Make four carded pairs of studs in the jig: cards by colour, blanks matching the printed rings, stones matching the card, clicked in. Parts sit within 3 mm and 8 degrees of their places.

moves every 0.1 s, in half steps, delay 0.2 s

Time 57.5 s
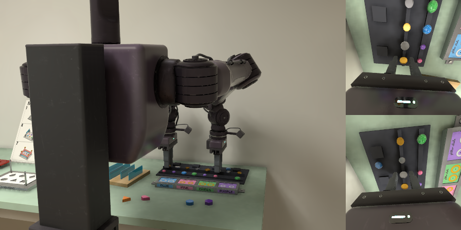C510 R544621589500600500468500405032e551518521 L494621606501600500468501405032e436518567

hold
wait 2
R498496499
hold
hold
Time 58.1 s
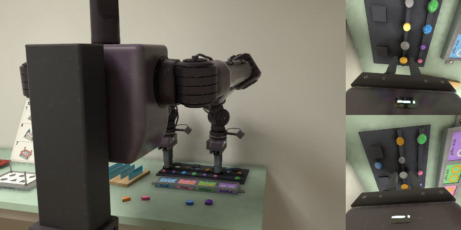C510 R544621589500600500468500405032e551518521 L494621606501600500468501405032e436518567

hold
R498498495
R498500495 L497498497
hold
R497498497500500500487 L497498497500500500487
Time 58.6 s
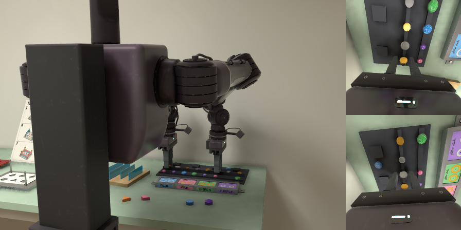C510 R544621589500600500468500405032e552518521 L494621606501600500468501405032e436518567

R497498497
hold
hold
hold
hold
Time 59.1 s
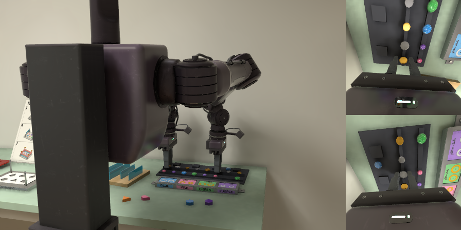C510 R543621589500600500468500405022e552518521 L494621606501600500468500405023e436518567

R499496497
R499488497 L497488497
R499478497 L497478497
R498462495 L497464497
R497452488 L499452491
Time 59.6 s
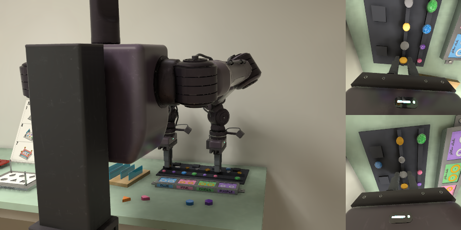C510 R543620589500600500468500405022e552517521 L494619606501600500468501405022e436517567

R495448465500498500500 L505446467499496502500
R493450440500494500500 L512448442499494502500
R489460408500490500500 L518460412500492500500
R486472385500488500500e562470431 L526474389500490500500
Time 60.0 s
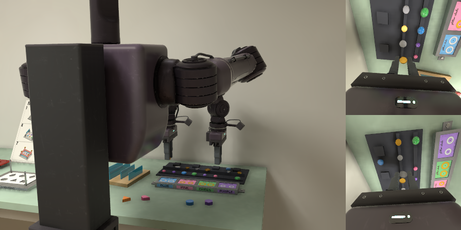C510 R543611586500600500469500405022e556512518 L495611603501600500469500405022e434512567

R486484376499488502500e558478427 L529486382499488502500
R486494376497488501500e550490430 L529494382499488502500
R486500381498488499500e544500432 L527500386500488500500
R484502391498490499500e534502441 L525502395498488499500
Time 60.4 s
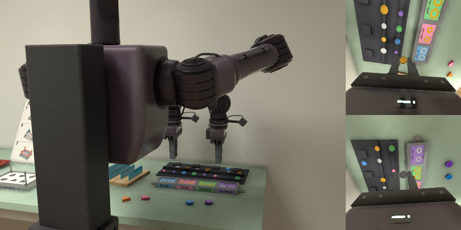C510 R540604560500600501478501402022e574504497 L501604578500600500478501403022e433508567

R487500418497492501500 L518500423498492499500
R490500448497494501500 L508498451500494500500
R495500476 L503498477
L501500494498500499500
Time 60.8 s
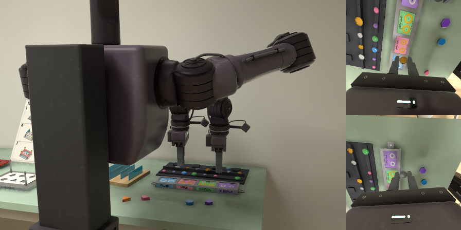C510 R538604539500600500485500401022e580505486 L507604558500600501485501401022e437510565

hold
R496498498
L496498498 B501500499
B506499489
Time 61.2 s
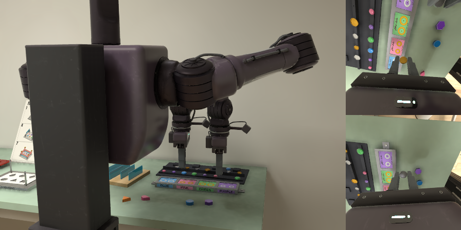C510 R538605537500600499486499401022e580505485 L507605556501600500486500401022e438510565

B514497472
B521495458
B523495456
B518496467
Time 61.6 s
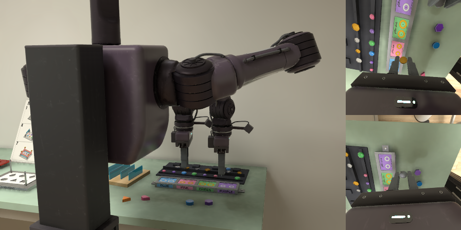C510 R543604535500600500480500402022e584505481 L514604556501600500480500402022e449510571

B508498485
hold
hold
R494496499501500498500
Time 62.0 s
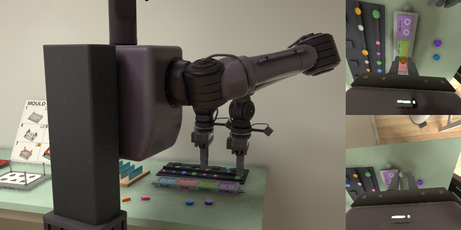C510 R555605534499600499472499404022e588505476 L527605557500600499472499404022e459510575

R503502503
hold
hold
hold
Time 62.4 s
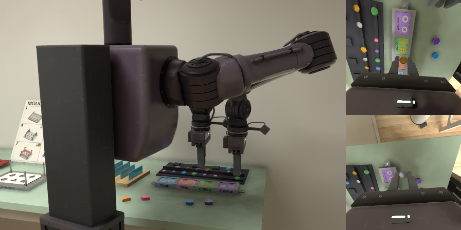C510 R553604533500600500472500404022e588505476 L525604556501600500472500404022e458510574

hold
hold
L498508499
L500518500
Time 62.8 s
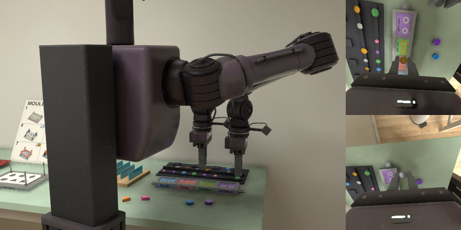C510 R553604533500600500472500404022e588505476 L525604556501600500472500404022e458510575

L501528498
L499534497
L498538499
L498538499
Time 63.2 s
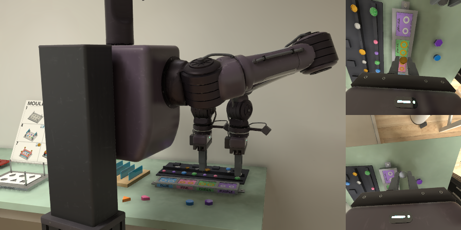C510 R553605534500600500472500404022e588505476 L526608556500600500472500404022e459512574

L498530499
L496520498
L498508499
L498502499
